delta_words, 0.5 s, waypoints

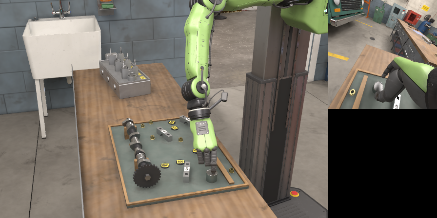R 134 633 956, 17 98 10, -1 10 -99, 28, tips 15 17 124, 15 77 125, 7 43 74, -10 40 66. Base. Camera 1562, -1 43 90, 100 1 0

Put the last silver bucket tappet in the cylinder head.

R down 16 tipaway 0 open 1t500500500i500500500m500500499r500500500 B500500500
